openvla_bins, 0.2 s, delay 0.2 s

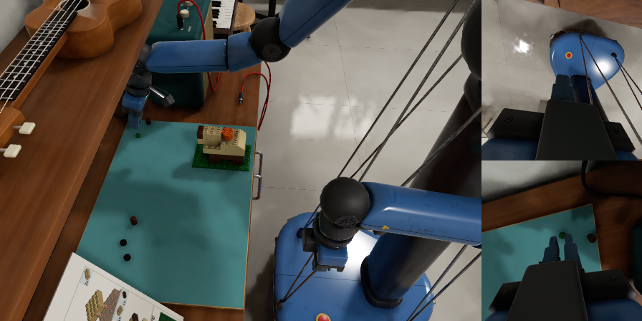R -303 -112 1070, -27 61 75, 14 -75 65, 13. L 159 209 751, -1 65 76, 7 -75 65, 0. Base. Camera 1510, 1 -65 -76

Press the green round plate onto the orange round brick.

128 132 133 128 128 128 36 128 128 128 128 128 128 1 128 128 128
